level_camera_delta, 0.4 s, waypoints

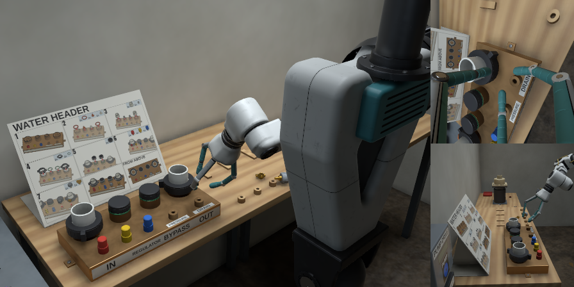R -26 672 1043, -37 85 38, 32 50 -80, 46, tips 0 -29 199, 26 15 199, -26 15 199. Base. Camera 787, 1 47 88, 100 -1 0

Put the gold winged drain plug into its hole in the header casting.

R605532625468523482500t500500500i500500500m500500500 B500500500
